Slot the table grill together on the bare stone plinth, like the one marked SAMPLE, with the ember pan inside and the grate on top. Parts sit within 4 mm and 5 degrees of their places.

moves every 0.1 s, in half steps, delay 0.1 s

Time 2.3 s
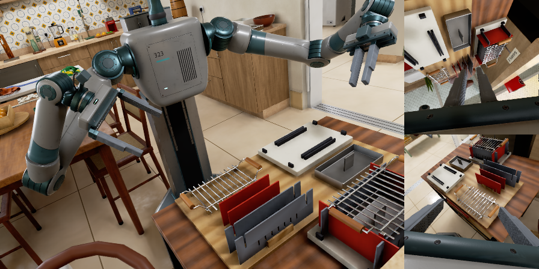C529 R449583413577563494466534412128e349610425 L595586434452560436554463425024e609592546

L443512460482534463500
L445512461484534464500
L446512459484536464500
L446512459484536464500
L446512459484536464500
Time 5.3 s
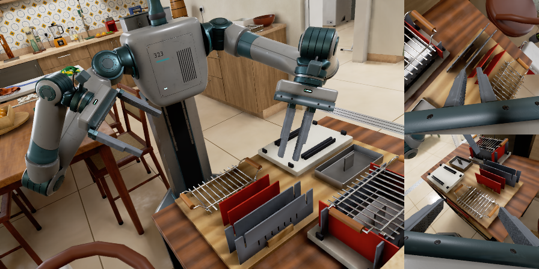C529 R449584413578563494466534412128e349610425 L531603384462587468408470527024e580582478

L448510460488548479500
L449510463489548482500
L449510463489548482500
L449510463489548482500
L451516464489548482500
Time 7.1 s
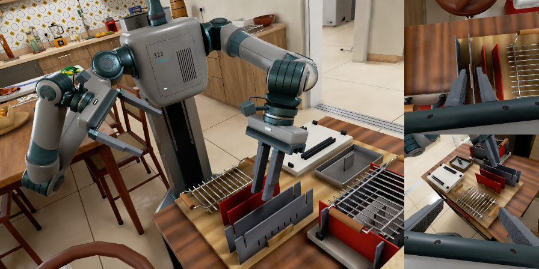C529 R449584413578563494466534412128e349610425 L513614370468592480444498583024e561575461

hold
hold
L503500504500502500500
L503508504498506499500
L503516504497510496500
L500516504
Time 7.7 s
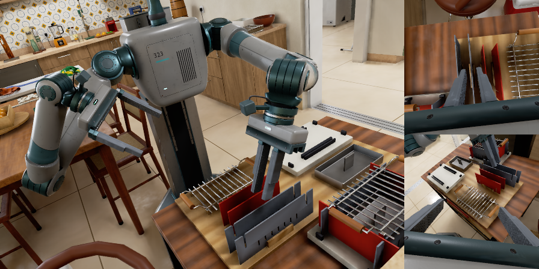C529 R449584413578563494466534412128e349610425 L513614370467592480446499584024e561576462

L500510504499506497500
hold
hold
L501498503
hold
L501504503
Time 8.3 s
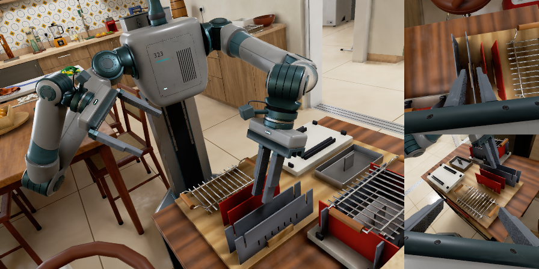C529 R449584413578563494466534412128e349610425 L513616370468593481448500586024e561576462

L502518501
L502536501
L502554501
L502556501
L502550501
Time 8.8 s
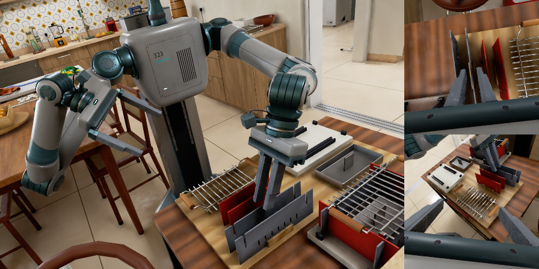C529 R449584413578563494466534412128e349610425 L514624370468593481448500586024e560580462

L502534501
L501520503
hold
hold
L501498503500500500476
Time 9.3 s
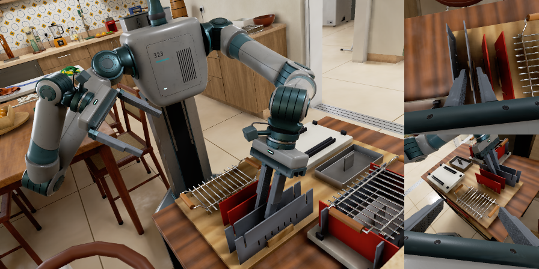C529 R449584413578563494466534412128e349610425 L514628370468593481448500586024e559583463

hold
hold
hold
L501488503
L501474503
L501448503
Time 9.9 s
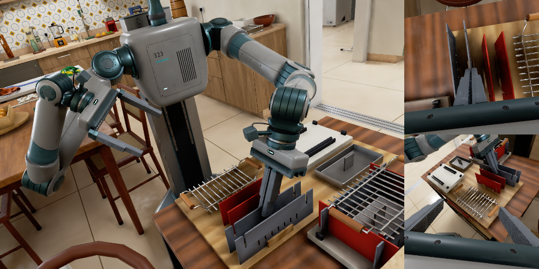C529 R449584413578563494466534412128e349610425 L514628370468593481448500586002e559582463

L501416503
L501394507e508440488
L505380513
L513386533
L525406556
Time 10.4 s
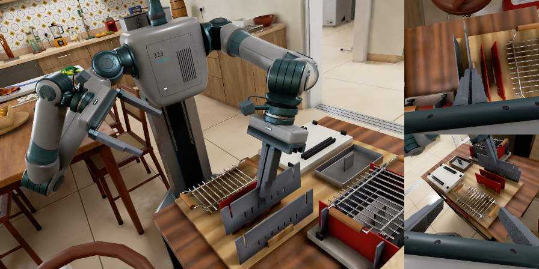C529 R449584413578563494466534412128e349610425 L514611371468593481448500586003e561575461

L536436583
L548462606499500502500
L555482623
L559492634
L559498638
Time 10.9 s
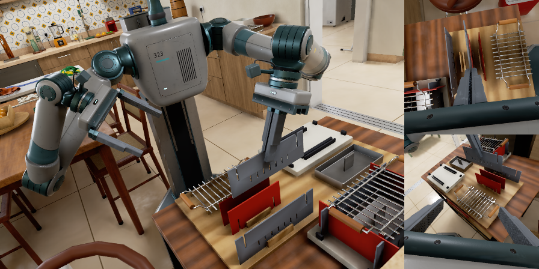C529 R449584413578563494466534412128e349610425 L523601391468593480448501585003e578575474

L559498638
L561498639
L561498639
L561500639
L559504638
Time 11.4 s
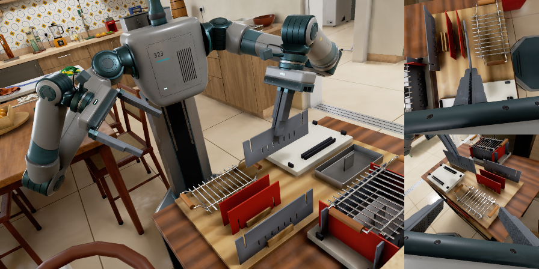C529 R449584413578563494466534412128e349610425 L535601418468593480448501585003e595581495

L560510636
L558518635
L557528633
L556536630
L552542621
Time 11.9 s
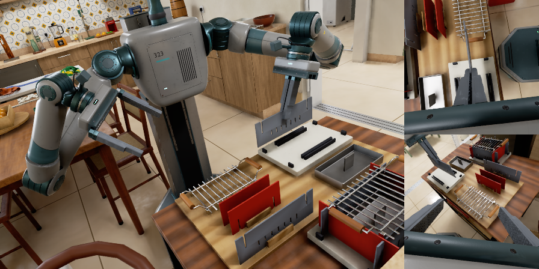C529 R449584413578563494466534412128e349610425 L547605444468593480448501585003e607584521

L544550604
L532552579
L520548551
L511534527
L505518513
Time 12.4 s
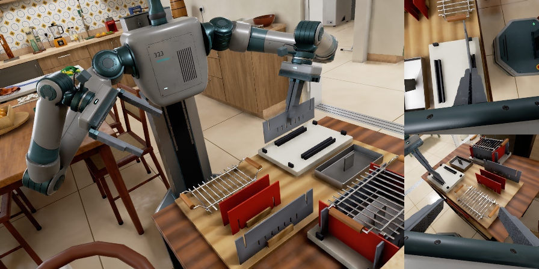C529 R450583413578563494466534412128e349610425 L553615459468593480448500586003e610586542

hold
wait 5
L497496501
hold
hold
hold
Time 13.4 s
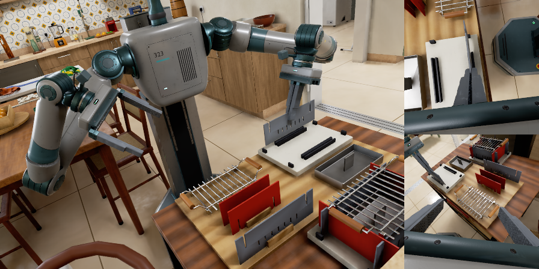C529 R450584413577563494466534412128e349610425 L553617459468593481448500586003e610587542

hold
L499502502
L499508502
L499514502
L499516502
L499518502
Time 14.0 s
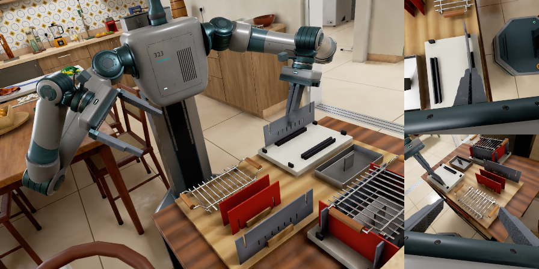C529 R450584413577563494466534412128e349610425 L553619459468593480448500586003e610588543

L499520502
L499518502
L499514502500500500500
hold
hold
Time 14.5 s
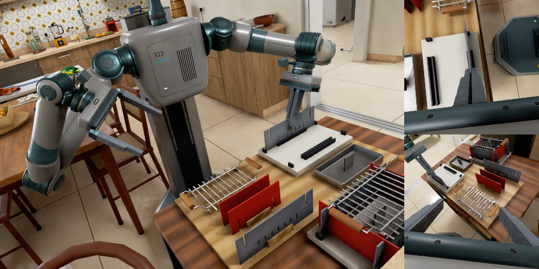C529 R450583413577563494466534412128e349610425 L553623459468593481448500586003e609589544

L499500502
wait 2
L499502502500500500521
L499500502
hold
L499492502
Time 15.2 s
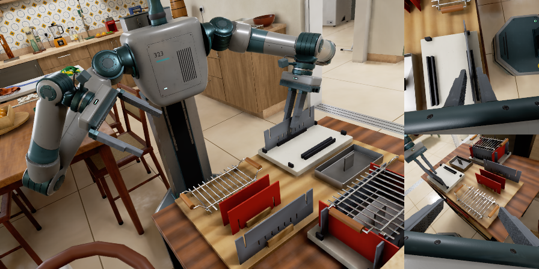C529 R450584413578563494466534412128e349610425 L553623459468593481448500586024e609589544

L499474502
L497452501
L494428493
L491414482
L483420457
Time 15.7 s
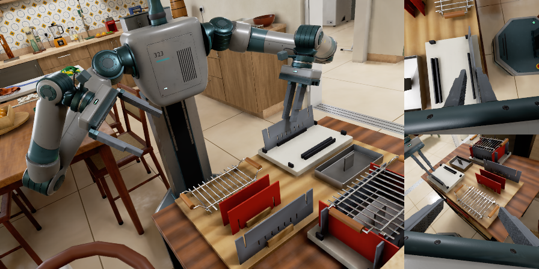C529 R450583413577563494466534412128e349610425 L553613458468593481448500586024e610586540

L474436433
L465462404
L458482383
L453496370
L449500364
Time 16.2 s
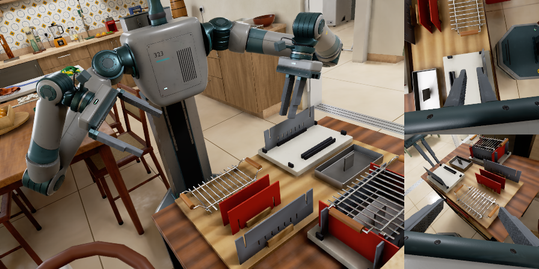C529 R449584413577563494466534412128e349610425 L546606439467593482448499586024e605584516

L449502364
L449504364
L449504364
L450504362496500500500
L450504362
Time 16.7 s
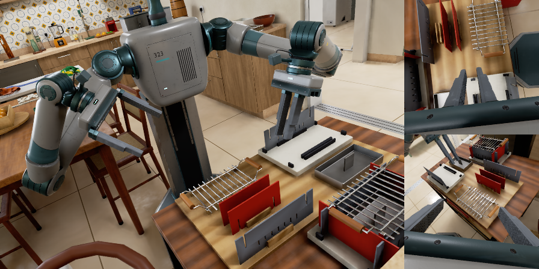C529 R449584413577563494466534412128e349610425 L536607411467593482449499586024e592583491

L450504362
L450504362
L452504363
L453508363
L454516368
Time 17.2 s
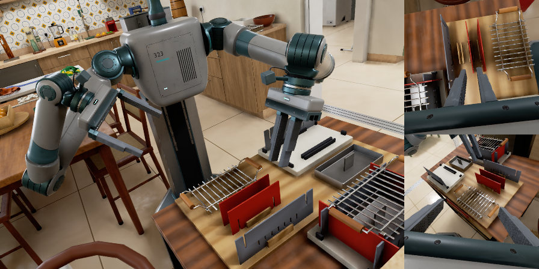C529 R449584413577563494466534412128e349610425 L527607386467593482449499586024e578578475

L458526381
L463536399
L476540425496498500500
L484538449
L494526471
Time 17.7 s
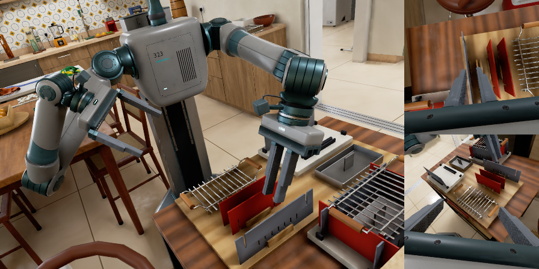C529 R449584413578563494466534412128e349610425 L518614364467592481449499586024e556572458

hold
hold
hold
hold
hold
hold
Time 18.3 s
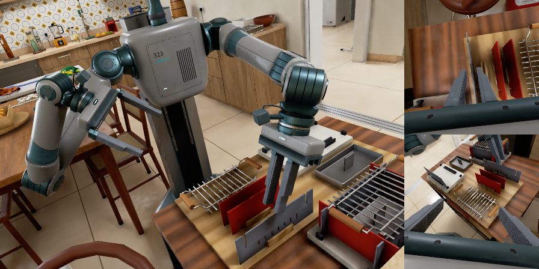C529 R449584413578563494466534412128e349610425 L518616362467592480448500586024e555572458

hold
L502498505
hold
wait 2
L501512503
L501528503
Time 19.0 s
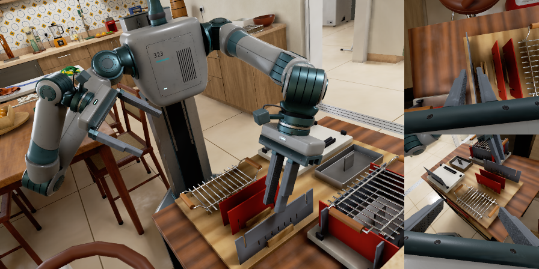C529 R449584413578563494466534412128e349610425 L518616362467592480448500586024e555573458

L503548504
L503558504
L503554504
L503542504
L501526503
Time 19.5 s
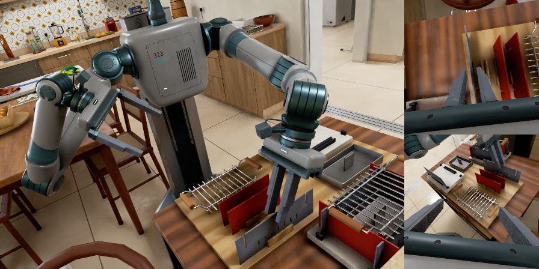C529 R449584413578563494466534412128e349610425 L519626362467592480448500586024e554578459

hold
hold
L501500503500500500476
hold
hold
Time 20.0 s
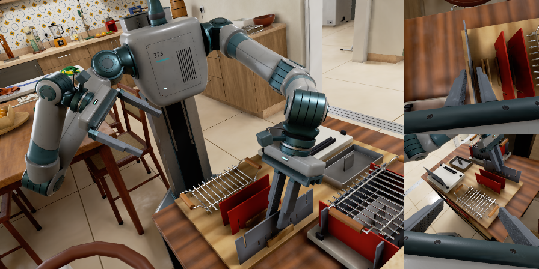C529 R449584413578563494466534412128e349610425 L519628362467592480448500586022e554579459

hold
L501494503
L501482503
L501462503e503474495
L499430502
L500402504
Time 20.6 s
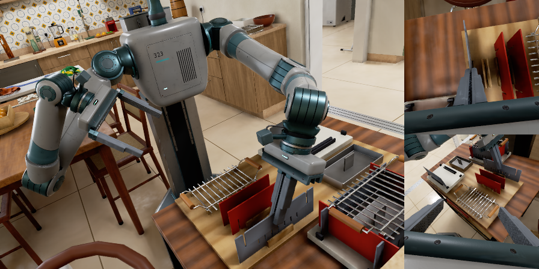C529 R449584413578563494466534412128e349610425 L519625362467592480448500586003e555576459

L506382511
L512378521
L529396542
L543422564
L560452590
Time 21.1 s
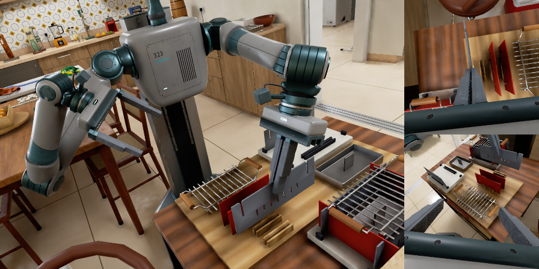C529 R449584413578563494466534412128e349610425 L522604367467592480448501586003e561568460

L573474609e602528574
L580490621e608532586
L584496628502500501500
L586498628
L584498628
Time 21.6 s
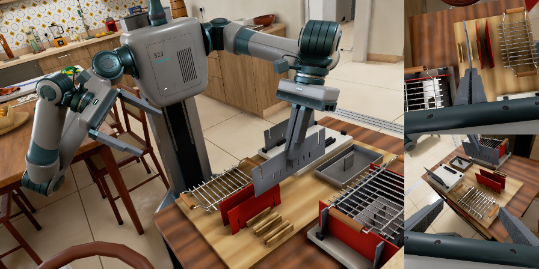C529 R449584413578563494466534412128e349610425 L537601389467592479448501585003e582574477

L584500628
L584502627
L585510626
L583518625
L580530621
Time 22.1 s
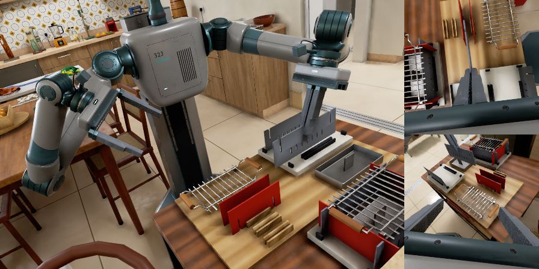C529 R449584413578563494466534412128e349610425 L554603414467592479448501585003e599579500

L577540618
L567550602
L555556585
L536552559
L522544537
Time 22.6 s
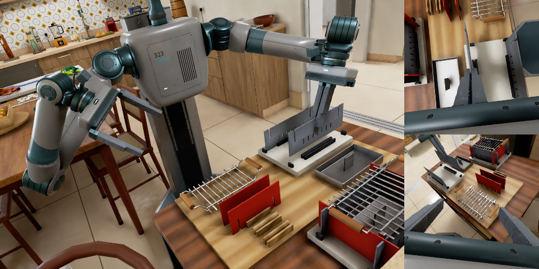C529 R450583413578563494466534412128e349610425 L567613433467592480448500585003e607585522

L511528518
L505512509
hold
hold
hold
hold
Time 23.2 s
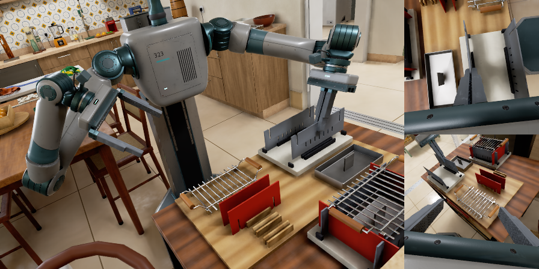C529 R450584413577563494466534412128e349610425 L568617435467592480448500585003e607586525

hold
L497496501
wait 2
L497500501
L497506501499500502500
L497512501
L499516502
